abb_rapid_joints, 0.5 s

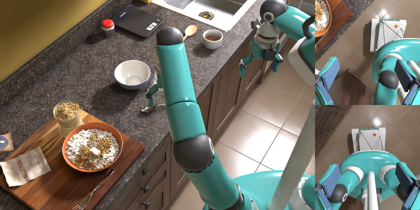R joints -48 25 66 -14 104 46, 371 12 1224, 0 0 -100, 0 -100 0, 96. L joints -7 -10 88 -21 104 3, 304 316 1225, 0 0 -100, 0 -100 0, 96. Torso joints 523. Camera -437 475 2088, 64 -11 -76, -18 -98 -2
T_ROB_R: MoveAbsJ [-47.5,25.1,66.0,-13.8,103.6,46.0], vmax, fine, tool0;
T_ROB_R: g_MoveTo 96.0;
T_ROB_L: MoveAbsJ [-7.3,-10.3,87.9,-20.5,104.1,2.5], vmax, fine, tool0;
T_ROB_L: g_MoveTo 96.0;
Set_torso [522.9];

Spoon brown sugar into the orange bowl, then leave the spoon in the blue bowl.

T_ROB_R: MoveAbsJ [-47.5,25.2,65.9,-13.8,103.6,46.0], vmax, fine, tool0;
T_ROB_L: MoveAbsJ [-0.4,-11.8,89.2,-18.4,101.2,-0.8], vmax, fine, tool0;
T_ROB_L: g_MoveTo 54.9;
